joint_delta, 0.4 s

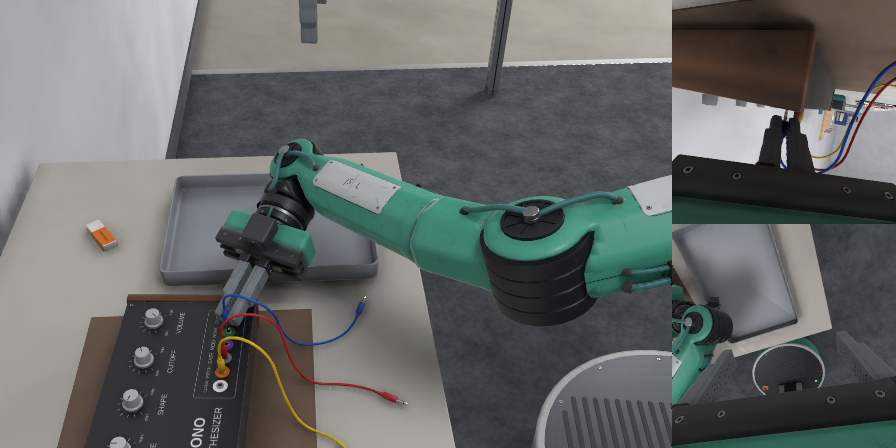R joints 105 17 -93 65 -78 97 -132, 711 -91 303, 0 0 -100, 0 -100 0, 110. L joints 73 11 -93 57 17 -109 -65, 779 243 77, 33 88 -34, -94 35 0, 7. Torso joints 607. Camera 602 846 732, 7 -76 -64, -100 -9 0

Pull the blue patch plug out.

R500500500499500500499500 L496497499493498505502499
